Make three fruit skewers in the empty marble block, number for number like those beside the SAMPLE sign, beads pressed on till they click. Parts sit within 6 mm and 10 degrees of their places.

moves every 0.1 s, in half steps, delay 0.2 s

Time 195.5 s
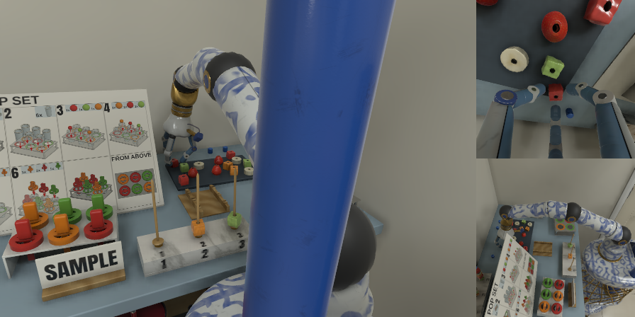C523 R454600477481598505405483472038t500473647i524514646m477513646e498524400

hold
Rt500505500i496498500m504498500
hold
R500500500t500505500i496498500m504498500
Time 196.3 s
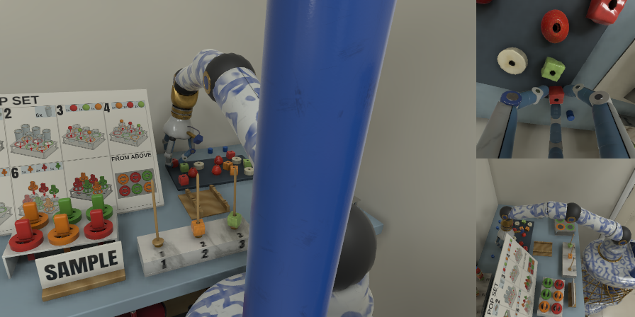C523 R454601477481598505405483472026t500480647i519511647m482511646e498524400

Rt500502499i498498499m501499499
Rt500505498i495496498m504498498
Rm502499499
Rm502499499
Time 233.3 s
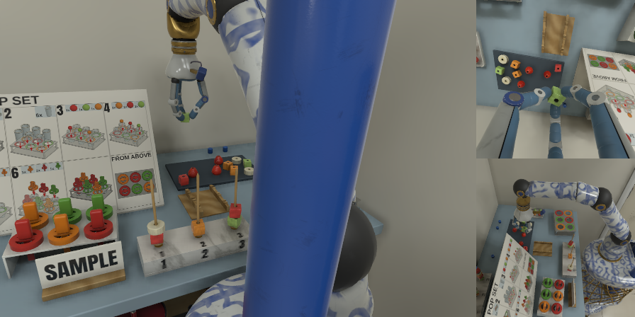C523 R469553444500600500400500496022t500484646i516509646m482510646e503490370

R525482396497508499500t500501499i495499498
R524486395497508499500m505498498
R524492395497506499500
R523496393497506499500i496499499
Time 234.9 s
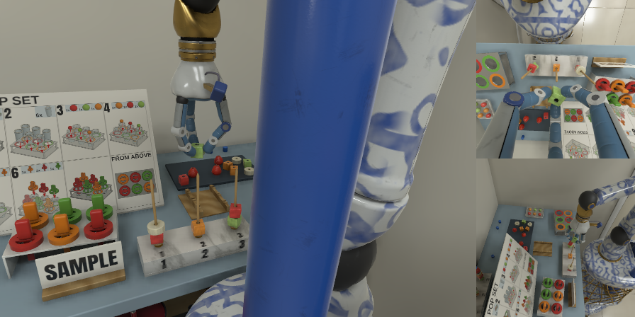C523 R484551383500600500400500507021t500484646i516509646m482510646e540476325

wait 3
R502516495
R504532489
R503536492
R501532497
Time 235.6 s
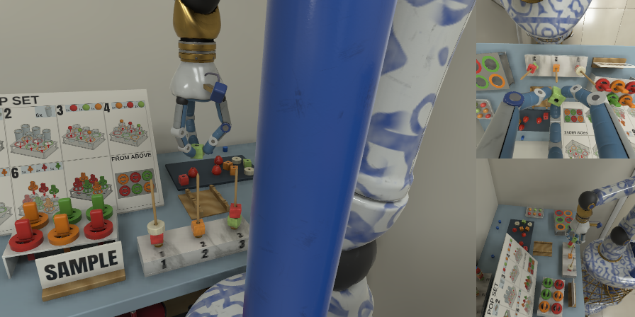C523 R484554382500600499400500507021t500484646i516509646m482510646e540476325

R500530500
R500532500
R500548500
R501568502
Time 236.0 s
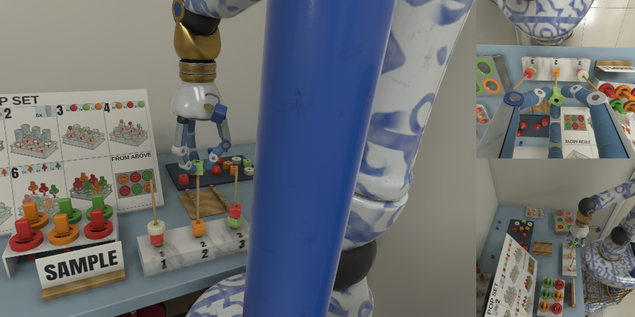C523 R485562382501600499400501507021t500484646i516509646m482510646e539476326

R501582502
R501582502
R500566500501500502500
R500544500i497500499m504499499
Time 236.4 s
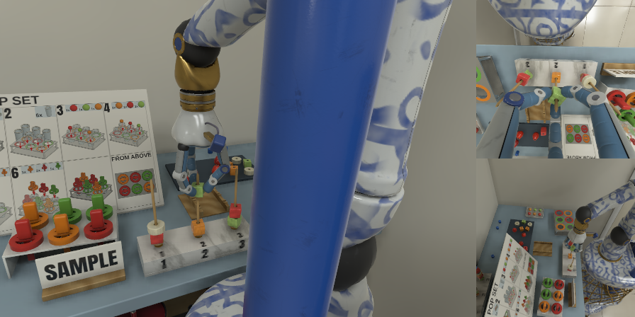C523 R485578382501600499400501508021t500484646i516509646m482510646e533475331

R500522500i499500500m501500500
Rt500499500i501500500m499500500
Rt500498500i501501500m499501500
R502500499t500497500i502501500m499501500
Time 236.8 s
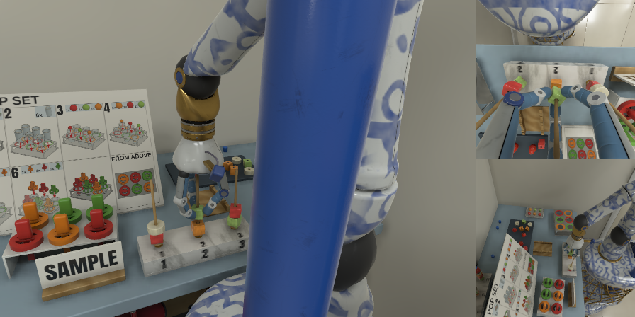C523 R485584382500600499400500508022t500484646i517510646m481510647e530475333

Rt500497500i502502500m498501500
R500500500t500493501i505503500m495503500
Rt500490501i507504500m493504500
Rt500491501i507504500m495503500
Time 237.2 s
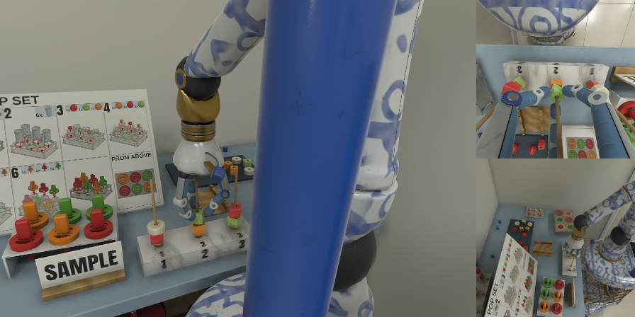C523 R485584382500600500400500508028t500480646i519511646m479511647e530475333

hold
hold
hold
hold
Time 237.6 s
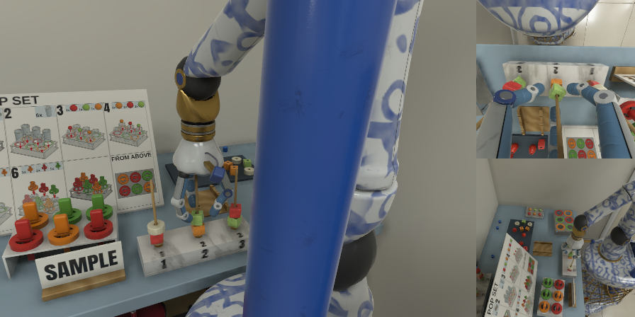C523 R485584382500600500400500508045t500470647i526515647m473515647e530475333

hold
R500476500
R500450500
R502424499
R501408502
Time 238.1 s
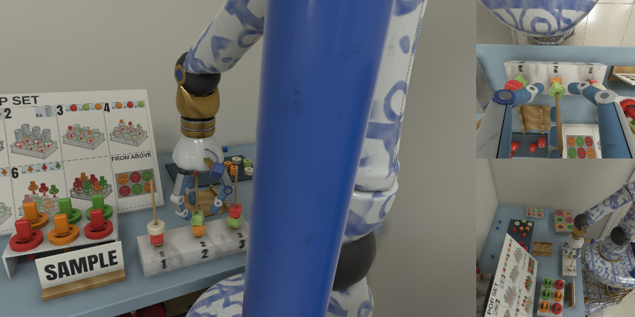C523 R485579382500600500400500508045t500470647i527515647m473515647e533475331

R501408502
R502422504t500502500i498499500m503499500
R504446518499492498500t500504499i496498499m505498499
R507468541499484498500t500509497i490494497m511494496
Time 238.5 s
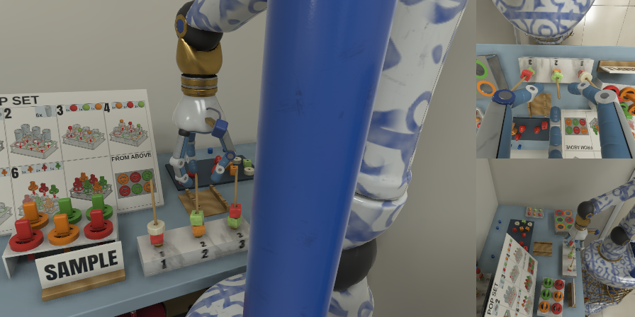C523 R485559383500600500400500507043t500471647i526515646m475514647e539476325

R513482572499478498500t500502499i498499499m502499499
R519490593500474500500t500498501i501501501m498501501
R522496605500470500500i504502502m495503502
R523500607502468499500
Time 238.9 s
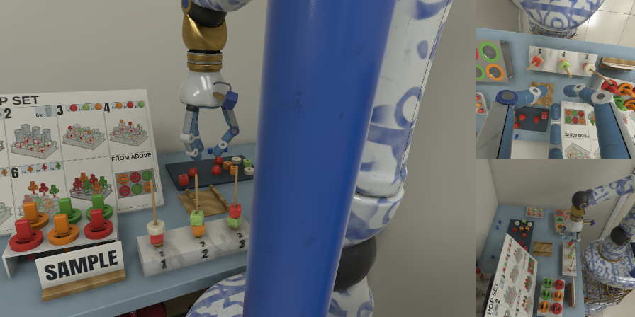C523 R487556396500600499400500493034t500475646i522513645m479512645e533475331

R521506608502466499500
R521510608502466499500
R521516608503466501500
R522520605503466501500
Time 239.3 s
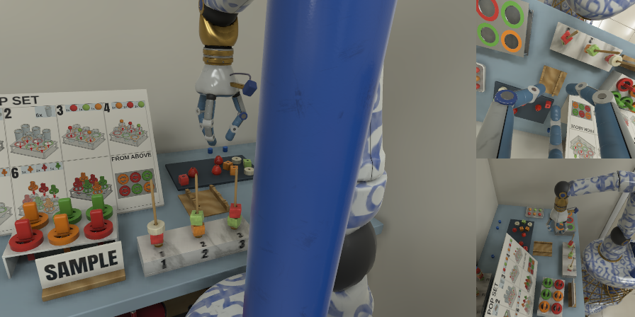C523 R492557418500600499405500469039t500473647i524514647m476514646e522477345

R521528603503468501500e455532580
R521534601502472499500
R519544598502476499500
R520552595503478501500
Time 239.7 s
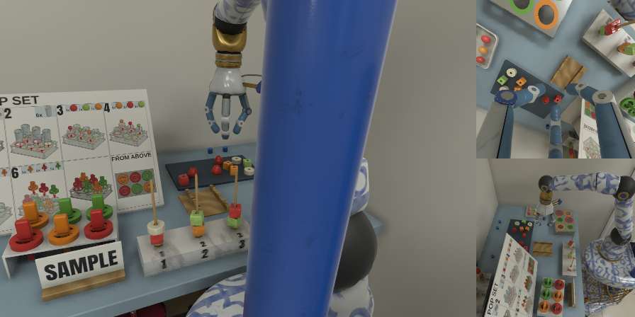C523 R496562440500600499414499448039t500473647i524514647m476514646e512484362

R517562590503480501500
R515572582503484501500
R512582570503488501500
R511584559503492501500
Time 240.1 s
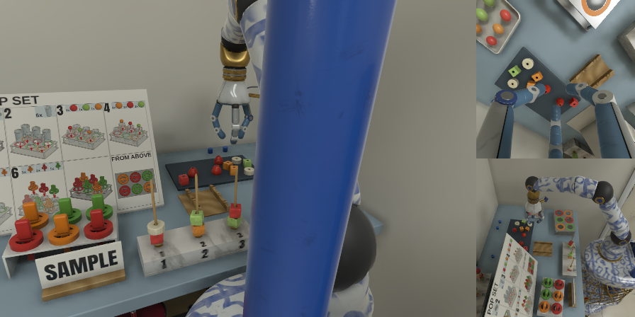C523 R499575458500600499423499437039t500473647i524514647m476514646e509495380

R506568539503494501500
R504548522
R503526510
R501514506
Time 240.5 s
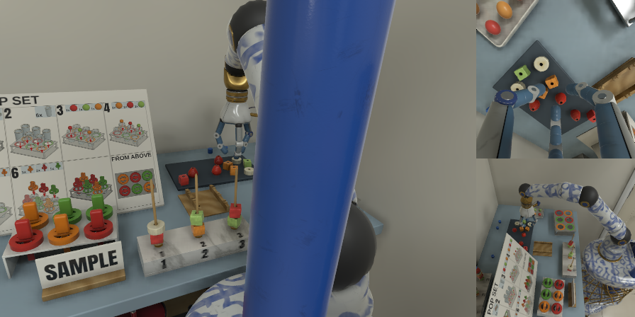C523 R501589467500600499426499433039t500473647i524514647m476514646e509504390

hold
hold
hold
hold
hold
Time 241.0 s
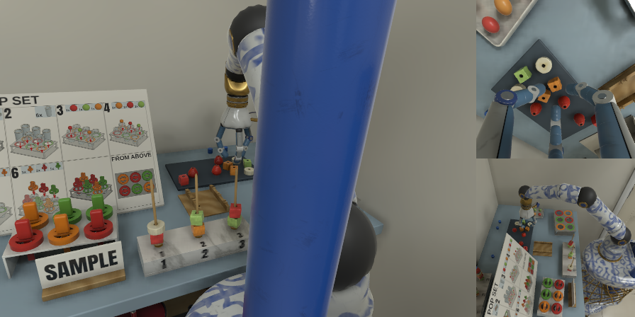C523 R501591468499600500425499433039t500473647i524514647m476514646e509505390

R498514501502498499500
R499528503
R499538503
R501540502
R502534499
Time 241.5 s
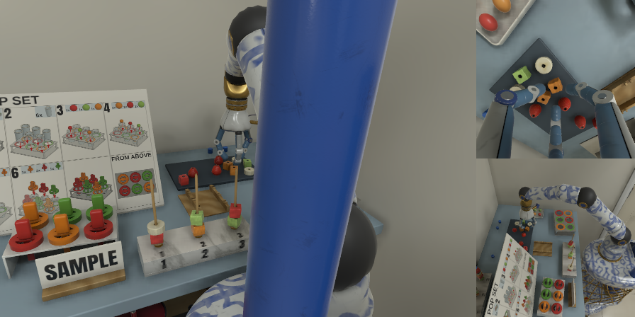C523 R501594468500600500426500433039t500473647i524514647m476514646e508506392

R500522500
hold
R500504500
Rt500503500i497499500m502499500
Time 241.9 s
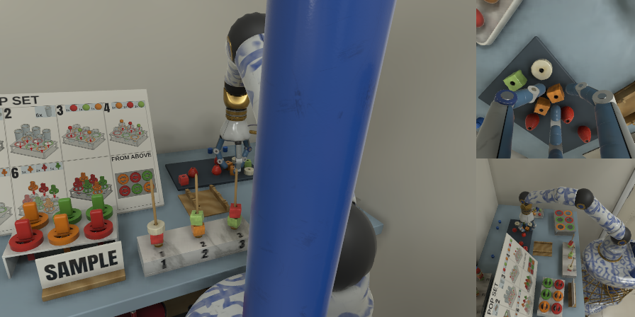C523 R501601469500600500426500433039t500473647i524514647m476514646e508508393

Rt500505500i496498500m504498500
Rt500505500i495497500
Rt500505500i496497500m504498500
Rt500505500i496497500m504498500
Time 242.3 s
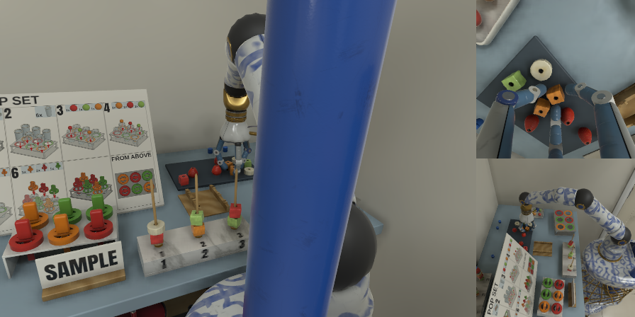C523 R501601469500600501426500433031t500477647i520512647m479512647e508508393

Rt500505500i495497500m504498500
Rt500501500i498499500m502499500
Rt500504498i495498498m504497498
hold
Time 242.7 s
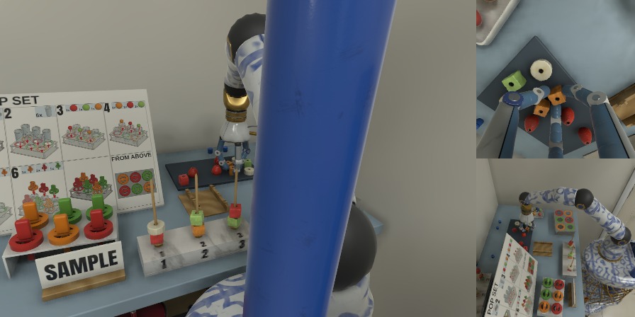C523 R501601469500600501426500433025t500481647i518510647m482511647e508508393

hold
Ri497497498
hold
hold
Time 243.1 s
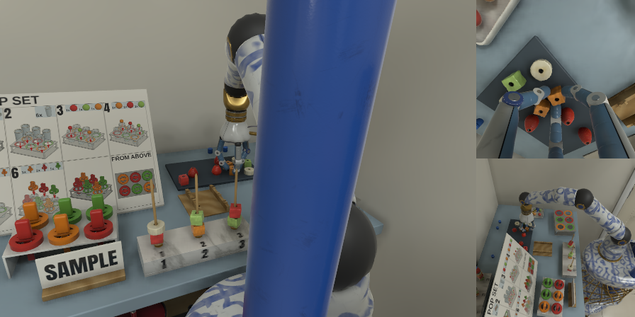C523 R501601469500600501426500433024t500481647i516510647m482511647e508508393

R500478500
R500452500i498500499e496486487
R501422497
R498402496499502498500
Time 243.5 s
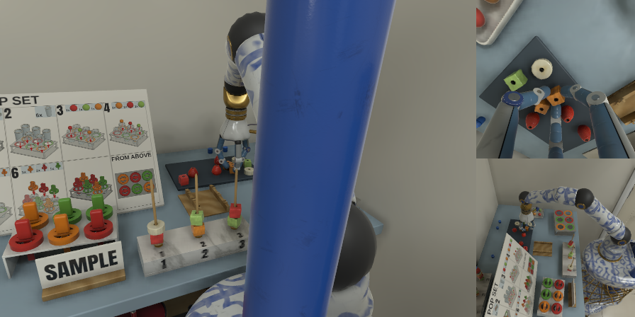C523 R501594468500600501426500433023t500482646i516509646m482511647e508506392

R501394488499504498500
R500394478500504500500
R499398462500506500500
R499406447498510501500
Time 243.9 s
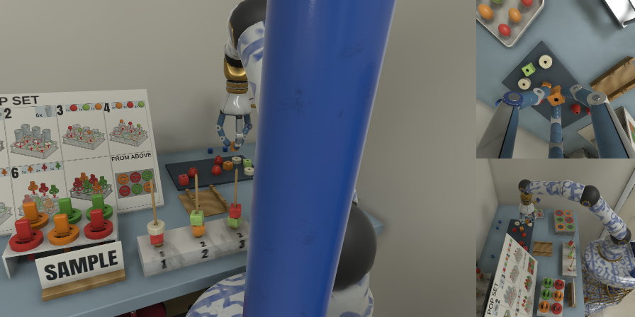C523 R501575466500600501425501434023t500482646i516509646m482511647e509499385

R498418432497512499500
R501428420497514499500
R499442407498518501500m504496498
R500456400498520501500
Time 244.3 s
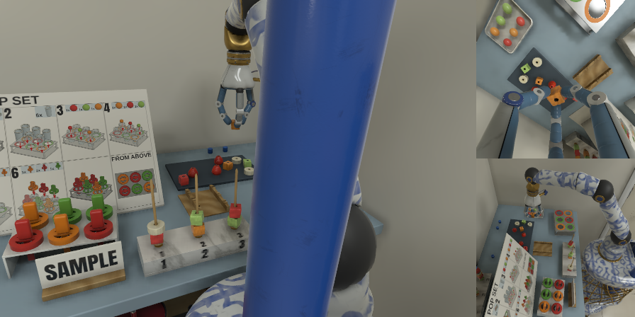C523 R501557453500600501420501441023t500482646i516509646m482511647e512488372

R500468395497520499500
R499476394497522499500
R498484392497522499500
R499492389498520501500
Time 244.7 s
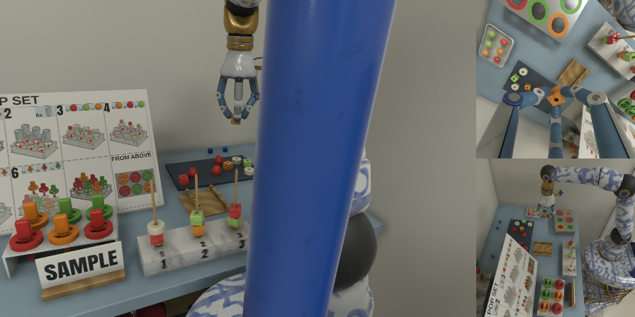C523 R501550432500600501412501453023t500482646i516509646m482511647e520479352

R497498390498518501500
R497502390497518499500
R498508392497514499500i499500500
R498512396497512499500
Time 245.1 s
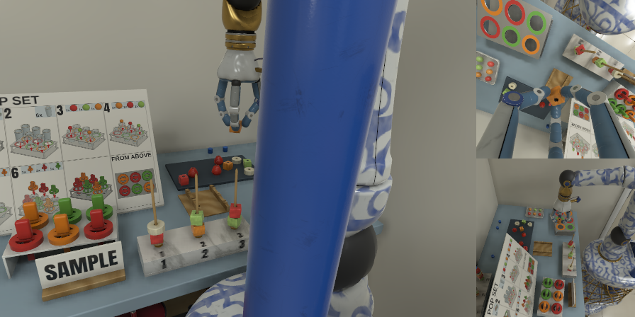C523 R501549406500600501405501467023t500482646i516509646m482511647e532475333

R500512418497510499500e550508453
R500512446
R499508471496502502500
R500504487
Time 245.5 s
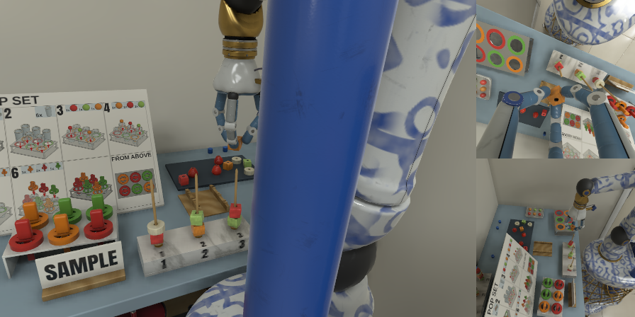C523 R501551392501600501404501472023t500482646i516509646m482511647e543477322

hold
hold
hold
hold
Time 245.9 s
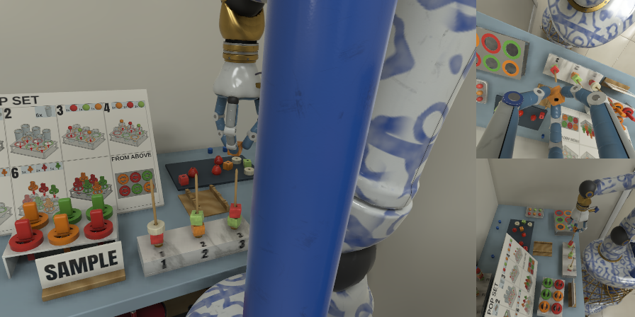C523 R501552390500600500404500473023t500482646i516509646m482511647e544477322

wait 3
R503514496
R505530493
R506534495
R504530498
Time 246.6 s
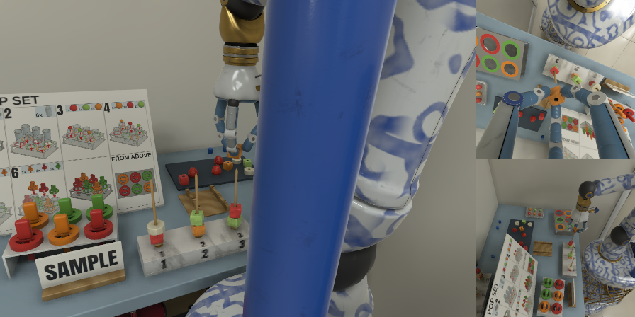C523 R502555389500600500404500473023t500482646i516510646m482511647e544477321

R500526500
R500528500
R501540502
R502554504
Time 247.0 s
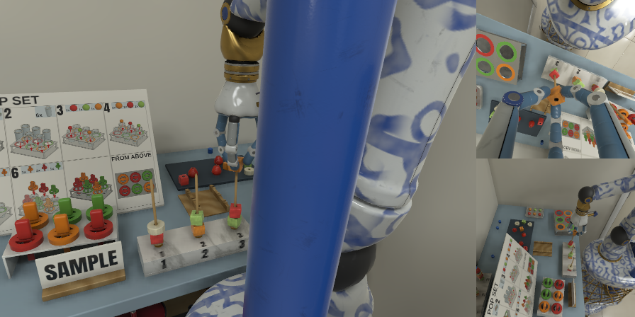C523 R502561389500600500404500473023t500482646i516510646m482511647e543477322

R502568504
R501572502
R501560502
R501540502t500502499m503497498
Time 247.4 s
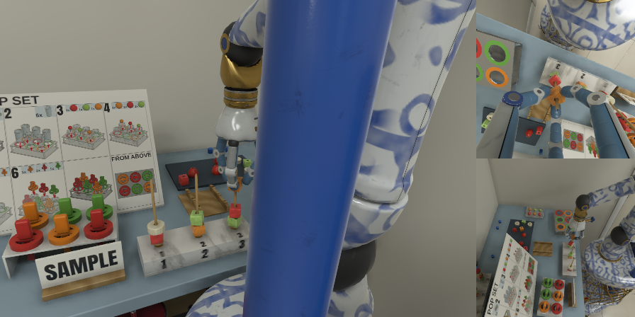C523 R502576390500600499404500473023t500482646i516510646m482511647e539476327

R501518502t500501500i499500500m501499500
R500506500t500499500i501500500m499500500
Rt500499500i501501500m499501500
Rt500498500i502501500m498501500
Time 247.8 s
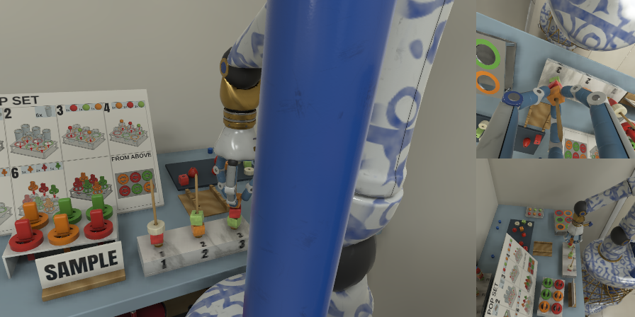C523 R502580390500600500404500473025t500480647i517510646m481511647e537476329

Rt500498500i503502500m498501500
Rt500494500i505503500m495502500
Rt500491500i508504500m493504500
Ri507504500m495503500
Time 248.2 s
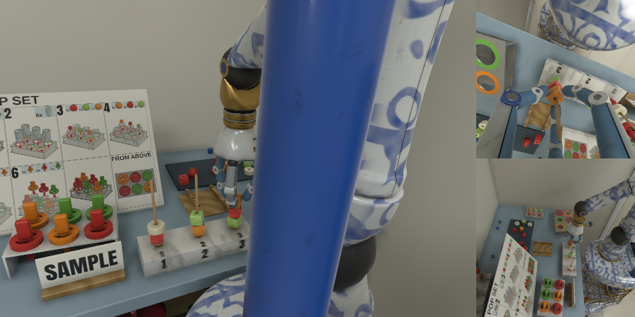C523 R502580390500600500404500473031t500477647i520511646m478513647e537476329

hold
hold
Rt500499500
hold
hold
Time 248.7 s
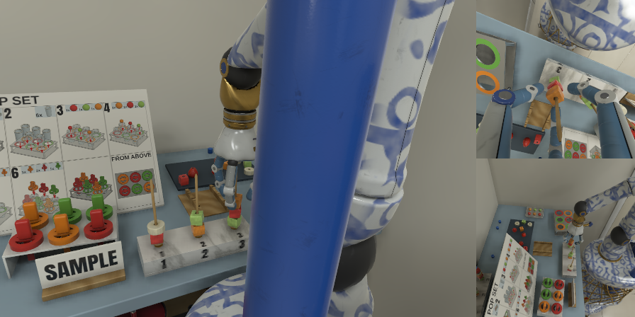C523 R502580390500600500404500473045t500470647i526515646m474515647e537476329

R500476500
R500450500
R502424499
R501410502t500503500i498499500m503498500
R500420504t500504499i497498499m504497499
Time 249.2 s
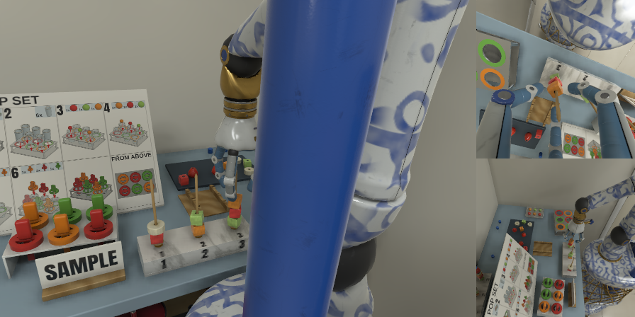C523 R502571390500600500404500473046t500469647i527515646m473516647e540476325

R501442511t500511497i488493496m513492495
R505464538499498498500t500502500i499499500m502499500
R509478569499494498500t500498501m497502501
R513490594500494500500
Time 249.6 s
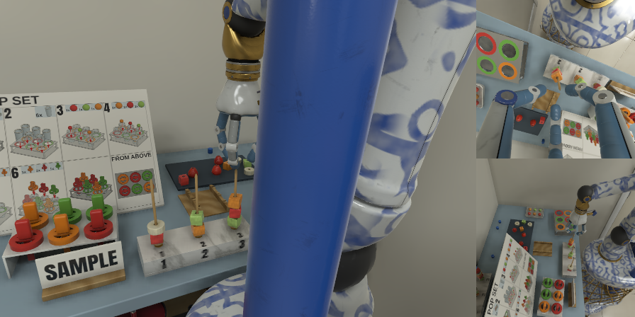C523 R503557393500600500404500472028t500477645i520511644m482510644e541476324

R515496604500494500500i502501501m497502501
R517502607500492500500
R516506610502492499500
R516514610502492499500
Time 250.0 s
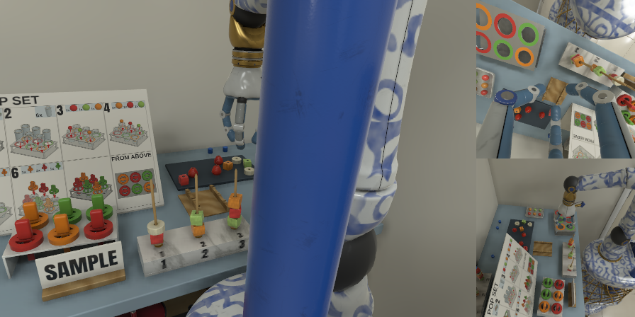C523 R505556414500600499405500467039t500473647i524514646m476514647e529476339

R516520610502492499500
R515528608502492499500
R514534607503494501500
R514544602503494501500
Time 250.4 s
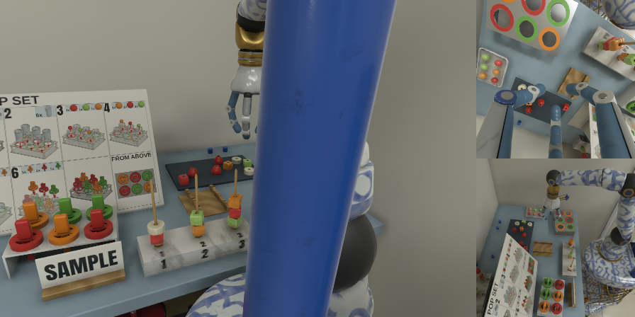C523 R508560437501600498408500462039t500473647i524514646m476514647e517481358

R513554596
R512566588504496500500
R513576581504496500500
R509584569
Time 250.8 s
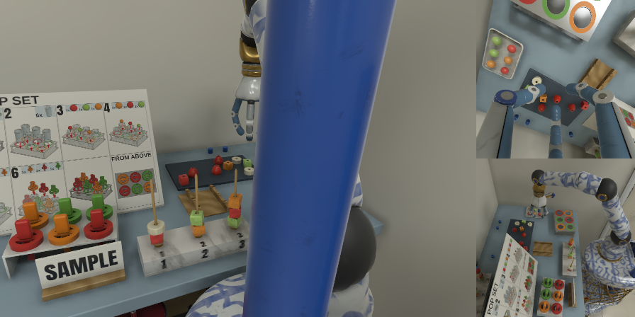C523 R511571457500600499409500459039t500473647i524514646m476514647e512492378

R508588558503498501500
R506574539e492544542
R504552522
R498528510
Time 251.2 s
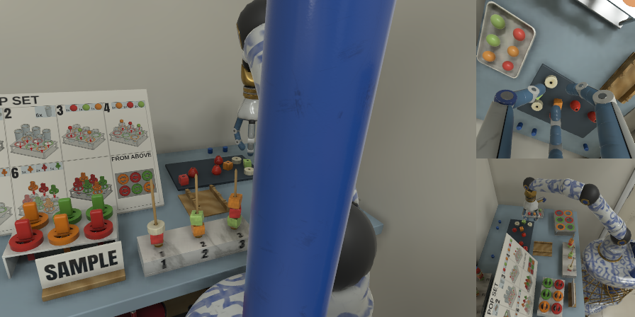C523 R513588469500600499410500457039t500473647i524514646m476514647e511504391

R500512504
hold
R500500500
hold
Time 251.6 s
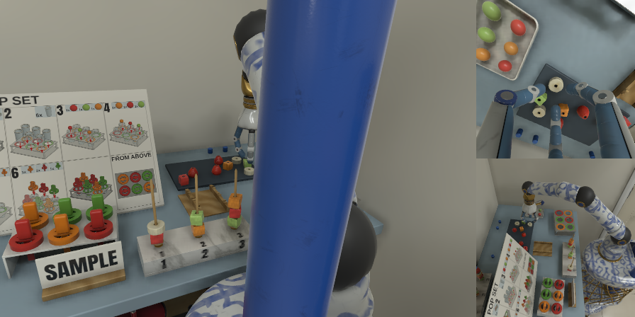C523 R513592471500600500410500457039t500473647i524514646m476514647e511506392

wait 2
R500514500500498500500
R498530501
R498540501
R500540500
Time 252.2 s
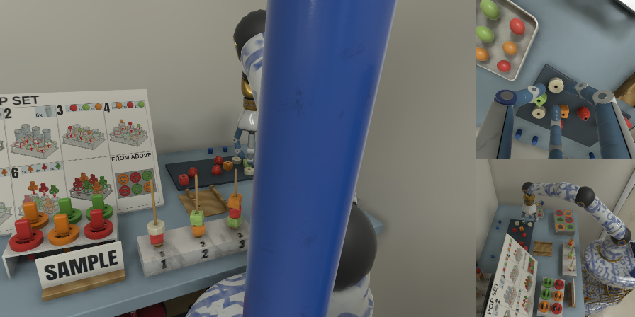C523 R513595471500600500410500457039t500473647i524514646m476514647e510507393

R500532500
R500522500
R500512500
hold
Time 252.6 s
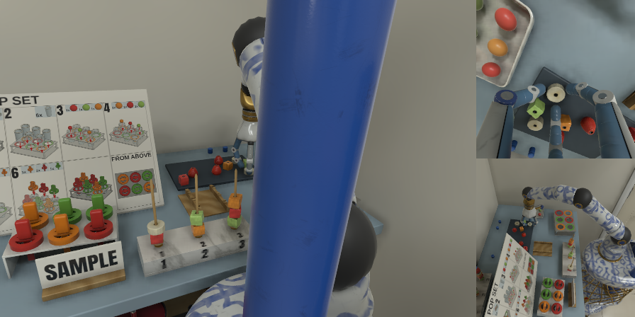C523 R513601471500600500410500457039t500473647i524514646m476514647e510509395

hold
Rt500503500i498499500m503498500
Rt500505500i496498500m504497500
Rt500505500i496498500m505497500
Rt500505500i496498500m505497500
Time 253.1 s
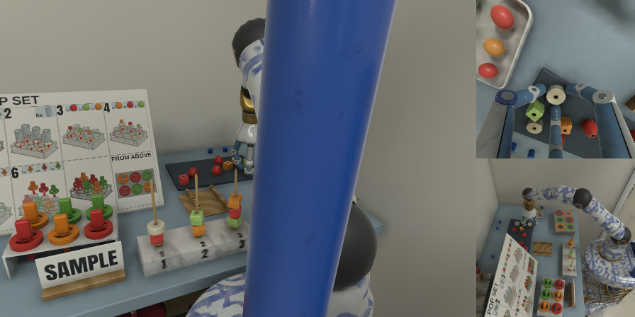C523 R513602471500600500410500457035t500476647i522513646m478513647e510509395

Rt500505500i496498500m505497500
Rt500501500i498499500m501500500
Rt500503498i496498498m505497497
Ri496497498
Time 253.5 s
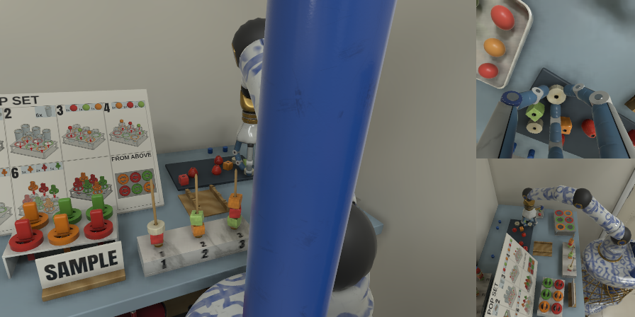C523 R513602471500600500410500457028t500479647i520512647m481511648e510509395

hold
Ri496498498
Rm503498499
hold
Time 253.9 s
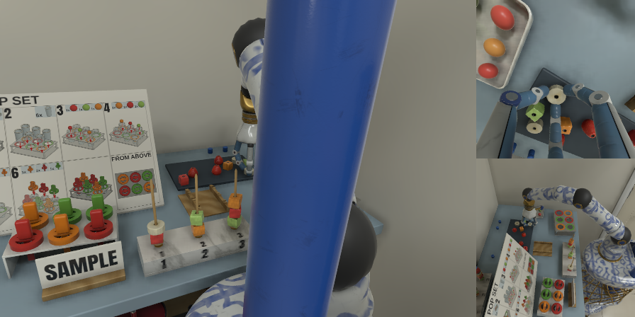C523 R513602471500600500410500457027t500479646i520511646m482510646e510509395

hold
R500478500
R502450499
R501420497
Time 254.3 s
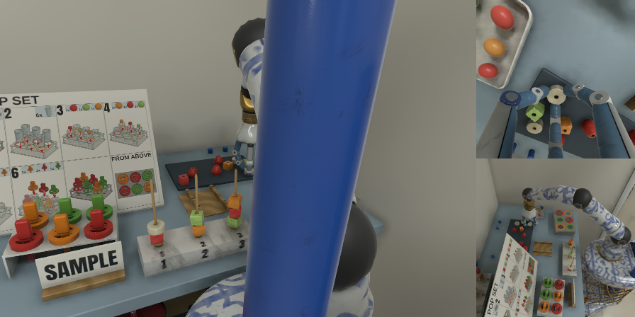C523 R513601471500600500410500457027t500479646i519511646m482510646e510509395

R498402496500502500500
R496394487500504500500
R492394475498506501500
R484400459498508501500e495460453
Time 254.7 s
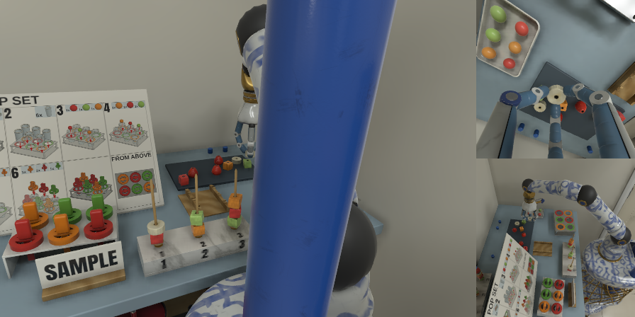C523 R512582470500600501409500458027t500479646i519511646m482510646e512502389

R480408445497510499500
R475420430499512498500
R471432418500516500500
R467446409498518501500
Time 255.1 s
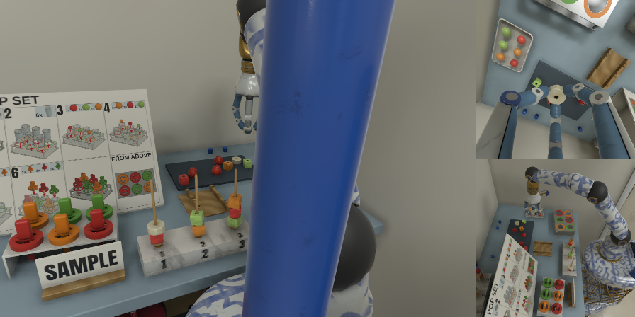C523 R508561457500600501406501466027t500479646i519511646m482510646e511492377

R466458403498518501500m504499499
R464468400498520501500
R463476398498522501500
R462484396497520499500
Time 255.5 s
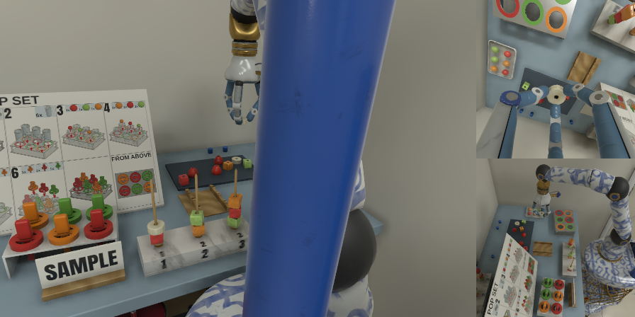C523 R502553439500600501403500477027t500480646i519511646m482510647e515482358

R462488396497520499500
R462492394498520501500
R462498394498518501500
R462502394496516502500
